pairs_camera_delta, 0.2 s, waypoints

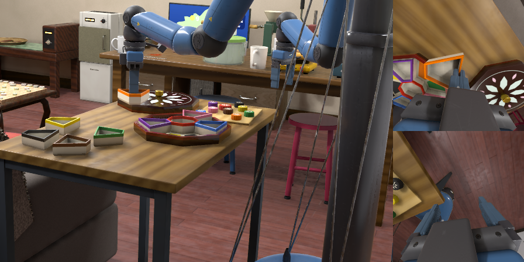R 317 -178 2222, -5 96 26, 61 -18 77, 94. L -200 -134 1907, -5 96 26, -15 -27 95, 3. Base. Camera 480, 5 -96 -26

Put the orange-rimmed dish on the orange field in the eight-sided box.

R: position x=+0 y=+0 z=+0 | L: position x=+18 y=+9 z=-32 rotation rx=+0.6 ry=-21.7 rz=-5.8 grip=-3 | base forward=+0 left=+0 turn_left=+0.0
